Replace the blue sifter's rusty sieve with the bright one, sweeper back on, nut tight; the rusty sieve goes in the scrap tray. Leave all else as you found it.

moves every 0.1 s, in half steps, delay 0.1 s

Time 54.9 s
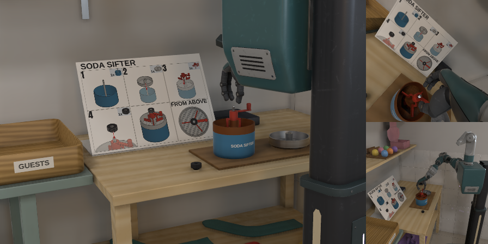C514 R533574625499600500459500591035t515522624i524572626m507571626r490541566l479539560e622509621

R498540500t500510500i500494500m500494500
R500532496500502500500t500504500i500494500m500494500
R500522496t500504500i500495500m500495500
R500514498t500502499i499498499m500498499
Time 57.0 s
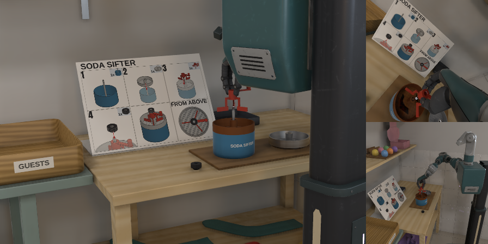C514 R532563625500600500460500592015t515531624i523562625m506561625r490543556l478542551e621504622

R416478476500492498500
R390494470500490498500e377482545
R383504467500488500500e368486534
R383514465502488500500e375496527
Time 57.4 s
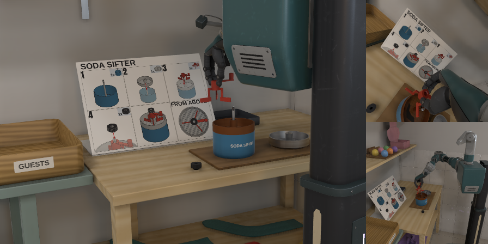C514 R514560621500600500455501589015t515531624i523562625m506561625r490543556l478542551e598501630

R387524465502490502500e380510517
R396548470500490502500e389526506
R412574476500490502500e408540499
R441598483500492500500
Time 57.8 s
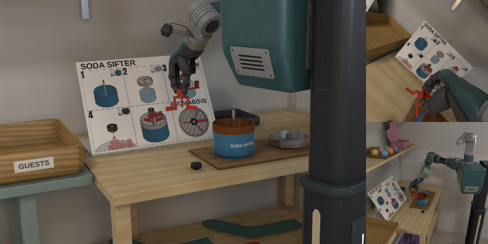C514 R491567615500600500448500586015t515531624i523562625m506561625r490543556l478542551e574505632

R467610487500492502500
R489612493e482564494
R498602496502496502500e492554495
R502576498e493542493
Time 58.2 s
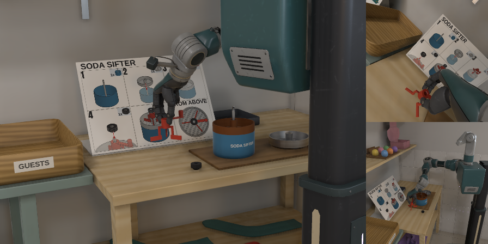C514 R484589613500600499444500583015t515531624i523562625m506561625r490543556l478542551e568517631

R502554498
R500536498500500500500
R500530496
R500516498
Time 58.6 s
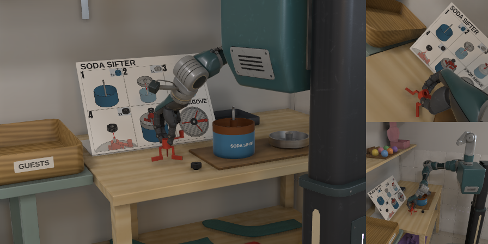C514 R484600613500600500444500583015t515531624i523562625m506561625r490543556l478542551e567523630

hold
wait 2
Rt501514496i499492498m500495498
Rt500505499i500497499m500498499
Rt500499500i500501500m500501500
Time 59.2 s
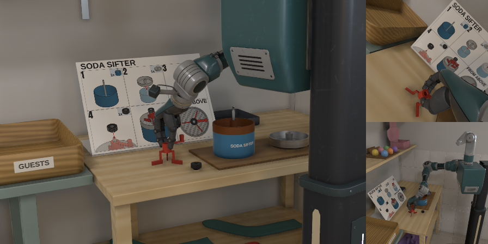C514 R485601613500600500444500583016t515531624i523562625m506561625r490543556l478542551e567523630

Rt500499500i500501500m500501500
Rt500498500i500502500m500502500
Rt500498500i500502500m500502500
Rt500498500i500503500m500503500
Rm500503500r500500501l500500501
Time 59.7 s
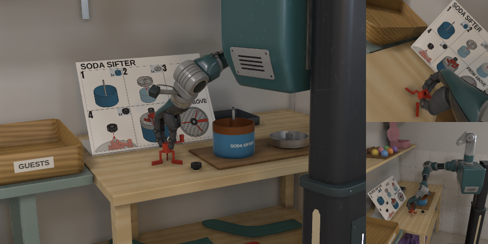C514 R485601613500600500444500583022t514527624i523565625m506564625r490543556l478542551e567523630

Rm500503500r500499502l500498503
Ri500501500r500498506l501497504
R500496496t501498500i500502500m500503500r500499504l500499504
R500474498t501495500i500505500m500505500l500500503
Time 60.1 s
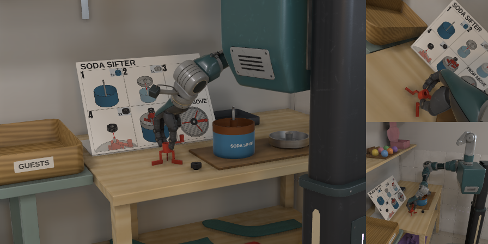C514 R485601613500600500444500583026t515527624i523567625m506567625r490541561l478540555e567523630

R500446498500502500500r500500502l500500503e505468507
R500414498500504500500e509450509
R504392498502504500500r500500502e515438509
R520384504504500502500r500500502l501500501e539436510
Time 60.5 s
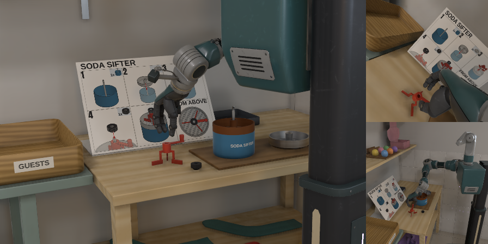C514 R485585613499600500445500584034t515522624i523572626m506572625r490541563l478539558e569514631

R541390508506494503500r500500502l501500501
R571416513508486505500r500500502
R597448519509480507500
R614476525511474509500r500499501l500500501e673494476
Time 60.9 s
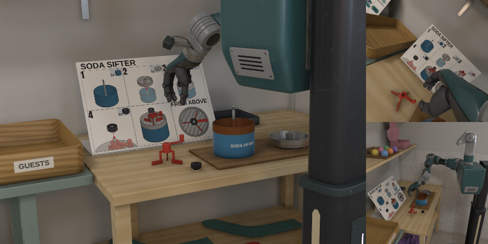C514 R498568616495600505439493579035t515522624i523572626m506572625r490541565l479539559e589506632

R620492527513470511500e695502452
R622502525513468513500e702514420
R616506523513470513500
R599516519509476511500
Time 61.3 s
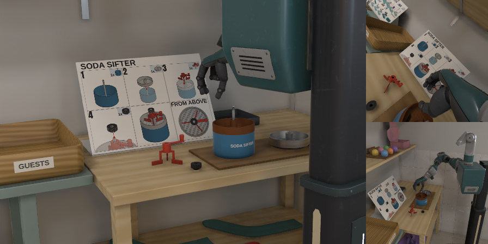C514 R523567623485598512424481563035t515522624i523572626m506572625r490540566l479539560e628508618

R573524515507482509500
R539526510
R514522503
R500514500
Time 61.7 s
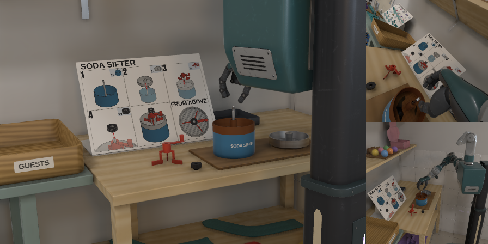C514 R533572625480597514420476555035t515522624i523572626m506572625r490540566l479539560e642510606

R498506498
hold
hold
hold
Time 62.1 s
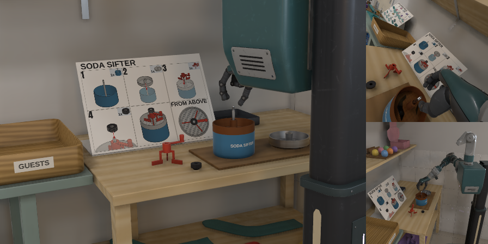C514 R533573625480597514420476556035t515522624i523572626m506572625r490540566l479539560e642510607

hold
R498526498
R498552496t500502500i500497500m500498500
R498566496t500508500i500491500m500492500
R498562496t500503500i500497500m500498500
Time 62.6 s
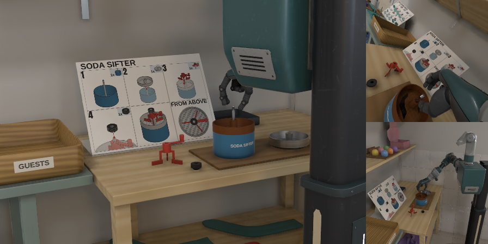C514 R533580625480597514420476556033t515523624i523570626m506571625r490540566l479539560e639511609

R500550496500498500500t500506499i500497499m500498499r500500499l500500499
R500534496t500501500i500497500m500498500r500500501l500499500
R500516496t500503500i500495500r500500501
Rm500497501r500500501
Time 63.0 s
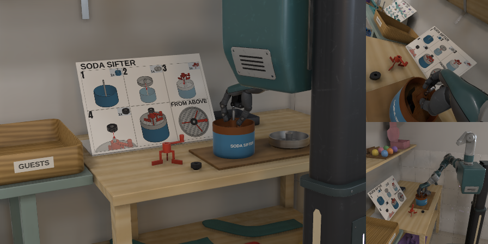C514 R533589625480597513420476555022t515528624i523565625m506566625r490540566l479539560e636513611

Rt499504500i500497500m500496500
Rt499499500i500496500m500495500
Ri500495500m500495500
Rt500501500i500499500m500499500
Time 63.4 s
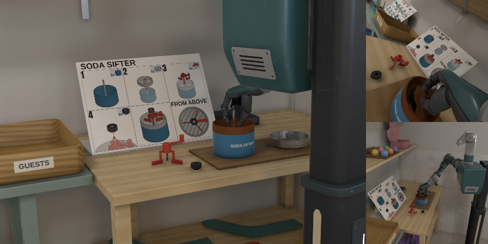C514 R533589625480597514420476555017t515529624i524560626m506562625r490540566l478539560e636513611

Rt501511498i500497499m500498499r500500498l500501499
Rt502519495i499495498m500495497r500500497l501500497
Rt502521493i498492497m499492496r500500497l501501497
Ri498491496m499491495r500500497
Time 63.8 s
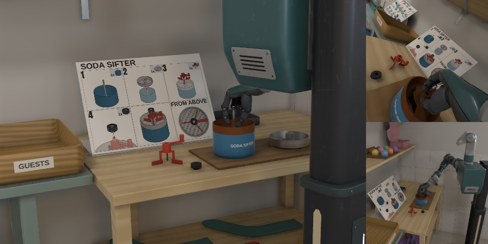C514 R533589625480597514420476555014t515532624i524560626m507562625r490540564l479539558e636513611

Rt501519494i498489496m499489496r500500497l501501497
Rr500500497
Rr500500497l500500498
Rr500500497l500500498
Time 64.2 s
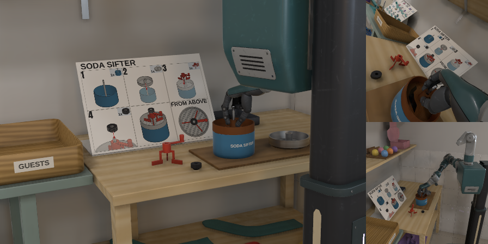C514 R533589625480597514420476555013t515532624i524559625m506561625r490540560l479540555e636513611

R500494498
R500474498r500501498l500501498
R498450500
R498426500
